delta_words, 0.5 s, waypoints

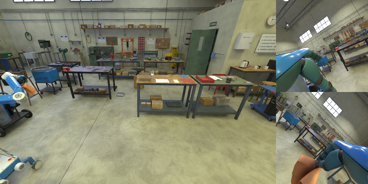R -1452 530 1396, 1 91 40, 3 -40 91, 0, tips 19 38 125, 22 53 126, 8 48 124. L -2046 607 1502, 10 77 63, 33 57 -75, 96, tips 15 12 123, 21 -106 124, 4 -106 125. Base. Camera 988, 0 43 90, 100 0 0

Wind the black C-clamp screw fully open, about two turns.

R up 1 near 1 tipaway 0t500535482i496475487m498491495 L up 1 near 1 tipaway 0 B557501498
